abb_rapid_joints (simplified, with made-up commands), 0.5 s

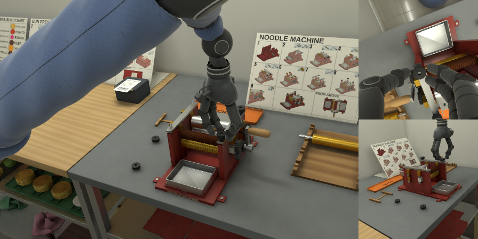R joints 29 128 -47 117 -63 23 65, 337 -791 187, 1 0 -100, 83 56 0, 33, tips 0 -28 177, 15 27 178, -15 27 178. Torso joints 660. Base. Camera -506 -666 760, 85 -1 -52, -7 -99 -11
MoveAbsJ [29.0,127.8,-47.4,117.3,-63.4,22.6,64.6], v10, fine, tool0;
g_MoveTo 32.8;
Set_thumb [0.0,-28.3,176.7];
Set_index [15.2,27.2,177.7];
Set_middle [-15.2,26.8,178.1];
Set_torso [660.1];
Set_base [0.0,0.0,0.0];

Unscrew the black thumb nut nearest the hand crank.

MoveAbsJ [32.7,125.5,-47.4,117.1,-68.0,21.4,118.5], v30, fine, tool0;
g_MoveTo 32.9;
Set_thumb [0.0,-27.7,176.3];
Set_index [15.2,27.8,178.1];
Set_middle [-15.2,26.2,177.7];
Set_torso [661.3];
